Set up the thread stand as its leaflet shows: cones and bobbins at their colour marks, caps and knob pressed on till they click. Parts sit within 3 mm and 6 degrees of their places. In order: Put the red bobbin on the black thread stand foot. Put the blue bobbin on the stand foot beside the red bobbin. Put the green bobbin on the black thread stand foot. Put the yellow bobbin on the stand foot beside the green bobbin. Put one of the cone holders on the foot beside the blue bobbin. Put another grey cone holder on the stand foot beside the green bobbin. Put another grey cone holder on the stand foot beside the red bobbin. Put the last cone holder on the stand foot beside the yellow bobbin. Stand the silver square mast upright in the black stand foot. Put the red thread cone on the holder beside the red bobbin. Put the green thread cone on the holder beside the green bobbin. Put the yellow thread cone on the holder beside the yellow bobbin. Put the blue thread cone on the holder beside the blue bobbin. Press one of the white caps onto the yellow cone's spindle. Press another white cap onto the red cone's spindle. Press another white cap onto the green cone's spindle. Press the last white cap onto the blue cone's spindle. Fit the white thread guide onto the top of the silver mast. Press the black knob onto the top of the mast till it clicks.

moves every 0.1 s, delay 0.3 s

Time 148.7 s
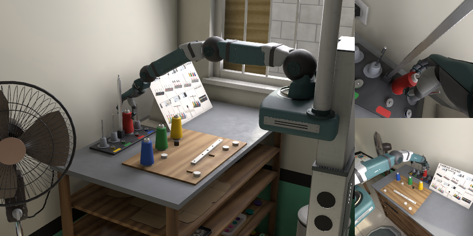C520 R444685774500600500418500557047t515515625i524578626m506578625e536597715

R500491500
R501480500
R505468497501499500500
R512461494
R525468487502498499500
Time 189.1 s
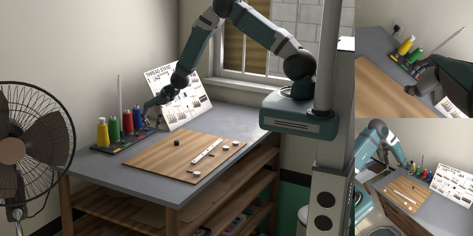C520 R477680731495600499414497551034t515522624i524571625m506571625e544552700

R552518496499507499500
R550518497499507499500
R540514498499506499500
R528510499499504499500
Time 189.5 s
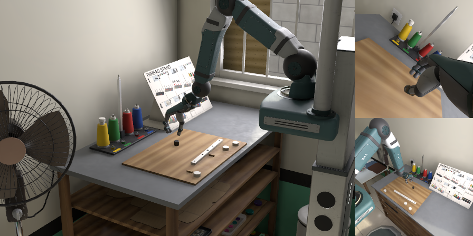C520 R499688729496600497419498559034t515522624i524571625m506571625e548551704

R515505500
hold
R501500501500500500500
hold
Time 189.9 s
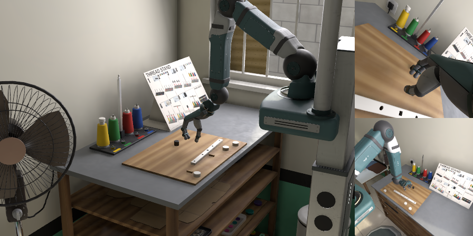C520 R516694728496600496424500565034t515522624i524571625m506571625e549554709

hold
R500495500e500495500
R500487500e500487500
R500480500e500480500
R500475500e502475499
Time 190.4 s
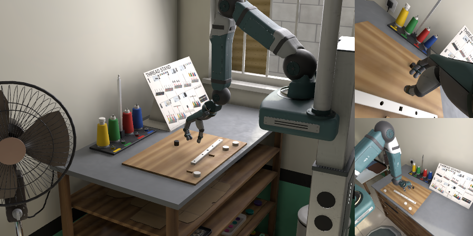C520 R518694728497600496425500566034t515522624i524571625m506571625e549554710

R500473500e503473498
R500476500e502476499
R500479500e500479500
R500481500e499480501
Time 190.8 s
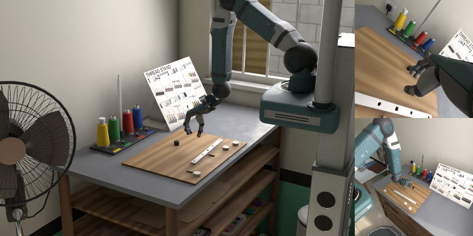C520 R518686728497600496425500566034t515522624i524571625m506571625e550546709

R500484500e497484502
R500492500e497491503
hold
hold
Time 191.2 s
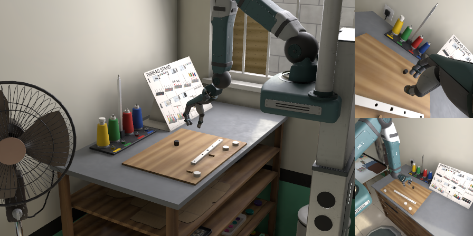C520 R518677728497600496425500566034t515522624i524571625m506571625e550536709

hold
hold
R508504501500502500500
R517510501500503500500
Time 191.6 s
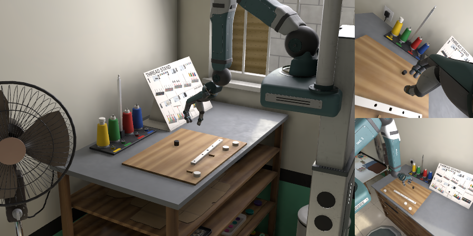C520 R518675728497600496425500566034t515522624i524571625m506571625e549534710

R529516502500505500500
R539522502500507500500
R544525502500509500500
R545526503500510500500
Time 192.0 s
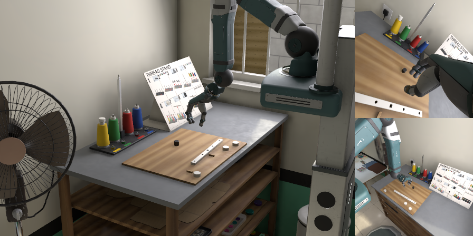C520 R521677728496600496426500567034t515522624i524571625m506571625e549536711

R544527503500510500500
R541527502500510500500
R530523502500507500500
R518517502500504500500
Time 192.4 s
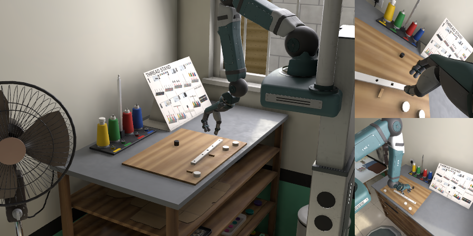C520 R538687729496600496435500576034t515522624i524571625m506571625e551547722

R509509501500502500500
R504503501
hold
hold
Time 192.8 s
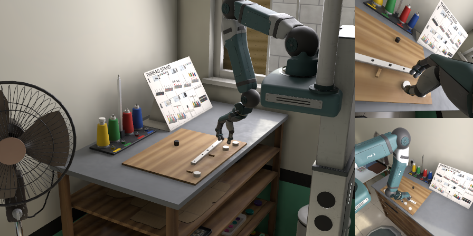C520 R551696729495600497444500583034t515522624i524571625m506571625e555560731

hold
R500507501500500500500
R501514501
R501516501
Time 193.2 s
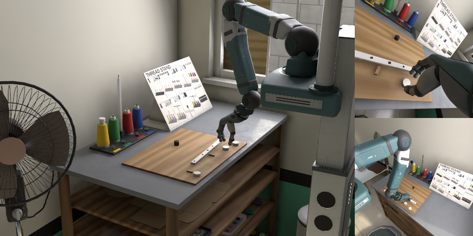C520 R552697729496600497445500583034t515522624i524571625m506571625e556561732

R501514501
R501509500
R500503500500500500500
hold
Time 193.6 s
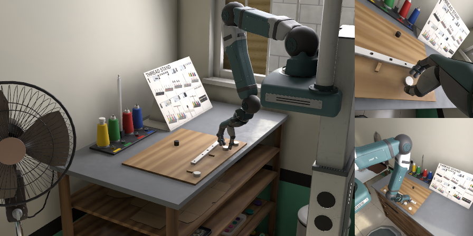C520 R552703730496600497445500583034t515522624i524571625m506571625e555566733

Rt500505500i500496500m500495500
hold
Rt500505500i500496500m500495500
Rt500504500i500496500m500495500
Rt500504500i500496500
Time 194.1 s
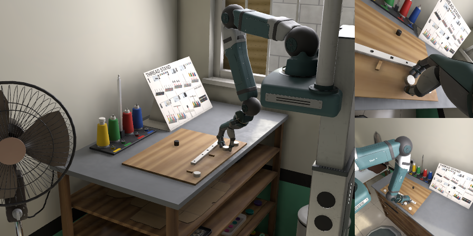C520 R552704730496600497445500583032t515523624i524570625m506570625e555569733

Rt500506499i499498500m500498499
Rt502520493i498492497m500492496
Rt503530488i498486495m500487494
Rt503525490i498487496m500489495
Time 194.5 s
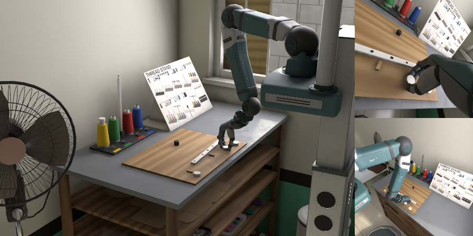C520 R552704730496600497445500583023t515527625i524566625m506564626e555569733

Rt502524491i498485496m499488495
Rt502523492
Rt502521493i498486496m499489496
Rt502520493i498487496m500490496
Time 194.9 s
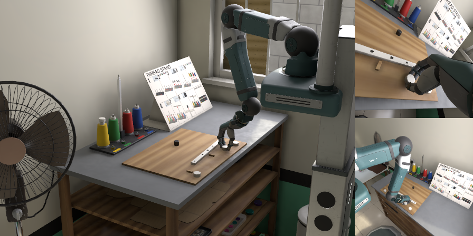C520 R552704730496600497445500583019t515531624i524567625m507564625e555569733

R500499501t502517495i499489497m500493498
R497491502t501516495i499490497
R491483504500499500500t501515496i499491498m500494498
R478478509500496500500t501514496
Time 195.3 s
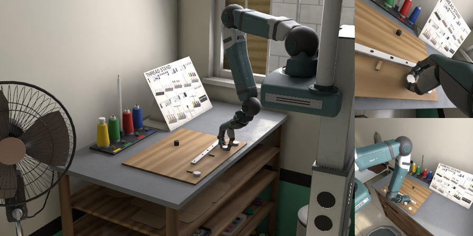C520 R552704730496600497445500583019t515530624i524566625m506563625e555569733

R465476514500494500500t501513496i498492498
R456477517500493500500m500495498
R453480518500494500500t501512497i499493498
R451483519500494500500
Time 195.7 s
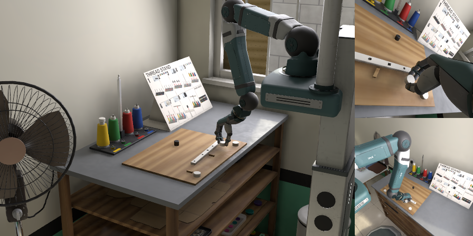C520 R548698732496600497443500582020t515530624i524566626m506563625e554561731

R451485519500494500500
R451486519500495500500t502513496
R451486519500496500500
R451486519500496500500
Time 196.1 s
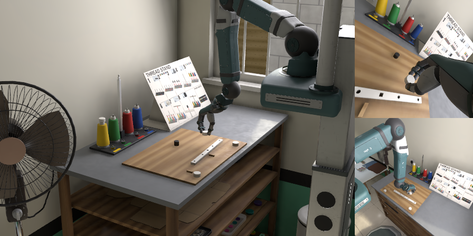C520 R528689740496600497435500576020t515529624i524566625m506563625e551549723

R451486519500496501500
R451486519500496501500t501514496i498491498m500494498
R452486519500497500500t501515496
R451486519500497500500i499491497
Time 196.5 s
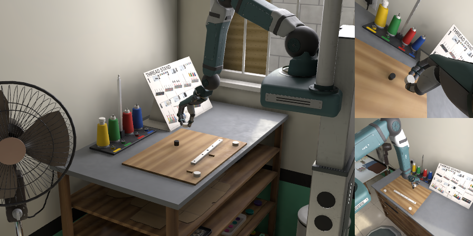C520 R507684748497600496430501571020t515530624i524566625m506563625e548546718

R451486519500497501500i499491497
R452486519501497501500
R452486519t502514496i499492498m500495498
R452486519500498501500
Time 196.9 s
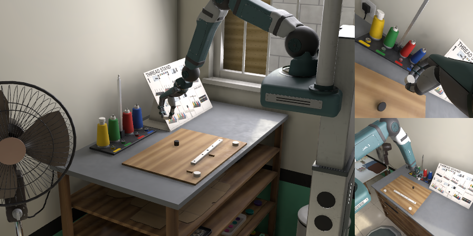C520 R486678757497600496426501568020t515530624i524566626m506563625e545548716

R451487519500498501500
R451489519501498501500
R454491518501498501500
R465496514
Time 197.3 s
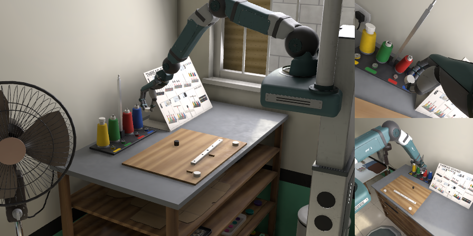C520 R466672765497600496424501565020t515530624i524566625m506563625e541556715

R477501510500499500500
R489502505
R496501501501500501500
hold
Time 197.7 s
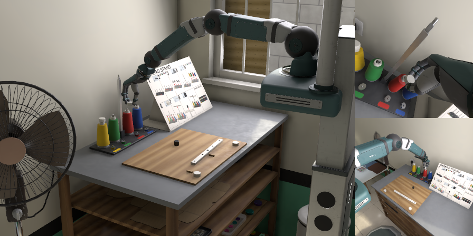C520 R447668772497600496422501563020t515530624i524566625m506563625e537573715

hold
hold
R500505501t502517495i498490497m500493497
R501509501t503528489i497485495m500488495
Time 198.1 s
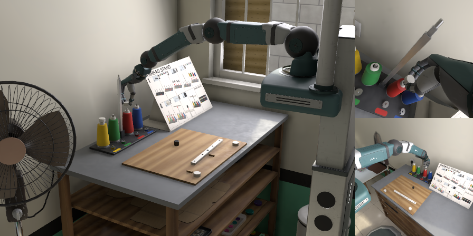C520 R444669774497600496422500562020t515530624i524566625m506563625e536579715

R501511500t504535484i497481493m499484493
R500511500
R500510500t505535484i497479492m499484492
R500510500
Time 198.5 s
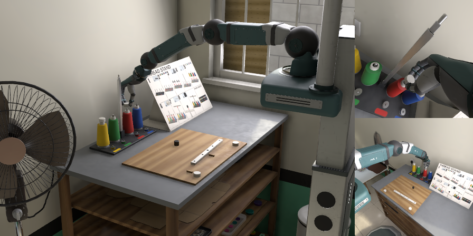C520 R444671774497600496422500563019t515530624i524566625m506563625e536581715

R499512500
R500511500t506532486i496481493m500487494
Rt507535484i496480493m500486494
R499508499
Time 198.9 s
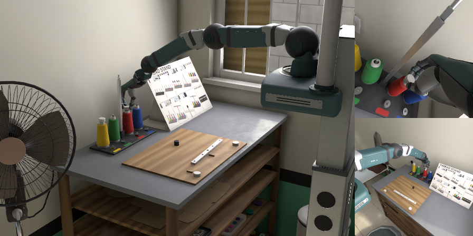C520 R444675774497600496422500563017t514531624i525565625m506561624e536585715

Rm499488495
Rt508535484i495481493
hold
hold
